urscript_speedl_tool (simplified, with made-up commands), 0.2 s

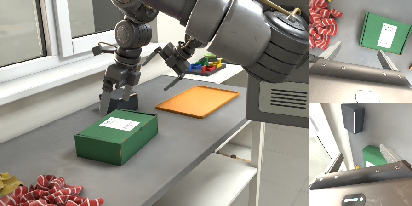R -8 360 1299, -70 67 23, 64 74 -20, 110. L -124 342 968, -31 94 15, 44 0 90, 110. Base. Camera 547, -1 34 94, 100 4 0

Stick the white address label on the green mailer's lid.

right: speedl(in_tool([0.000, 0.000, 0.000, 0.00, 0.00, 0.00]), a=5)
right: rq_move(0)
left: speedl(in_tool([0.000, -0.039, -0.029, 0.00, 0.00, 0.00]), a=5)
left: rq_move(1)
set_base([0.000, 0.000, 0.00])
